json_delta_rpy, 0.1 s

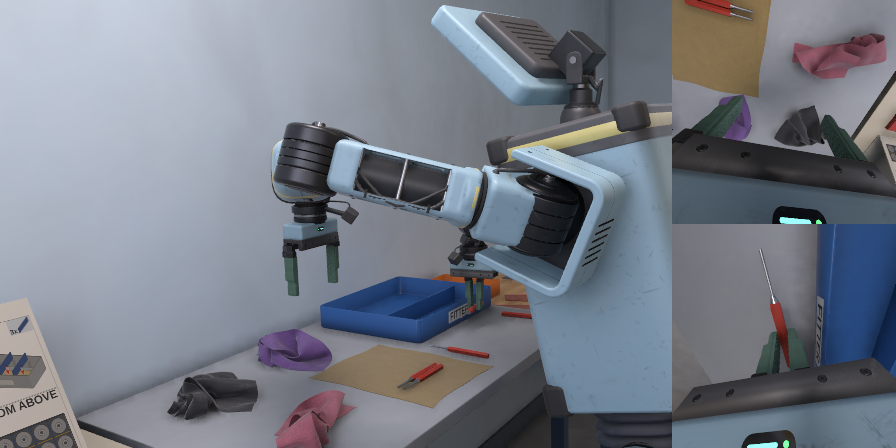R 435 -365 64, 0 0 -100, 99 13 0, 13. L 492 197 231, 0 0 -100, 0 100 0, 110. Base. Camera -379 1241 534, 61 -78 -14, -79 -61 -5

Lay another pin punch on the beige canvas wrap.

{"right": {"position": {"x": -2.8, "y": 9.3, "z": 0.1}, "rotation": {"roll": 0.0, "pitch": 0.0, "yaw": -0.5}, "grip": 0.00}}
